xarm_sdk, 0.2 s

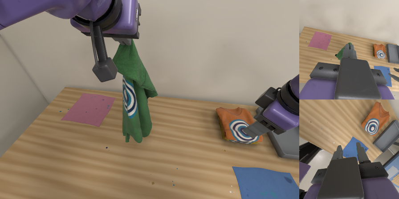R 392 -238 371, 26 0 -97, 73 -65 20, 45. L 448 110 561, 79 0 -61, 0 -100 0, 2. Base. Head 8 44. Camera 132 11 682, 71 10 -69, 14 -99 0
right.set_servo_cartesian([392.3, -237.7, 371.4, 168.3, -9.7, 50.5])
right.set_gripper_position(408)
left.set_servo_cartesian([447.7, 110.5, 560.6, -179.8, -52.2, -0.4])
left.set_gripper_position(19)
base.move(0.0, 0.0, 0.0)
head.move(7.9, 44.0)

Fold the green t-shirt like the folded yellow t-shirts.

right.set_servo_cartesian([394.1, -234.9, 367.3, 169.5, -10.7, 51.8])
left.set_servo_cartesian([446.8, 110.7, 561.5, -179.8, -52.2, -3.4])
left.set_gripper_position(27)
